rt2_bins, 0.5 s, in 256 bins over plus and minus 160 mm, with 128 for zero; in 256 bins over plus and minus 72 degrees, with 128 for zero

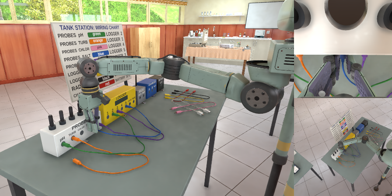R 801 212 52, -2 0 -100, 0 -100 0, 12. Base. Camera 275 750 436, 44 -83 -34, -89 -47 0

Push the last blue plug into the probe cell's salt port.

0 129 128 128 128 128 128 255 128 128 128
